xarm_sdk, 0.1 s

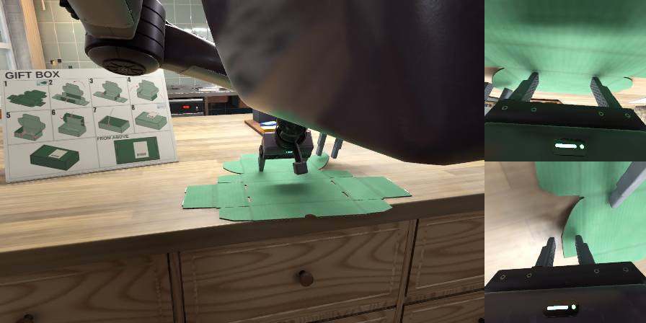R 617 -300 30, 5 21 -98, 22 95 22, 34. L 592 -148 18, 67 -16 -73, 23 97 0, 90. Base. Camera -106 181 268, 91 -29 -30, -31 -95 -2
right.set_servo_cartesian([616.8, -300.4, 30.4, 167.3, 0.2, 166.8])
right.set_gripper_position(261)
left.set_servo_cartesian([592.3, -148.3, 18.0, -180.0, 43.4, 166.5])
left.set_gripper_position(696)
base.move(0.0, 0.0, 0.0)

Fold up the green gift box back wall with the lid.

right.set_servo_cartesian([618.9, -295.2, 23.1, 164.7, 0.2, 166.8])
left.set_servo_cartesian([590.3, -146.4, 7.3, -180.1, 42.0, 165.9])
left.set_gripper_position(695)
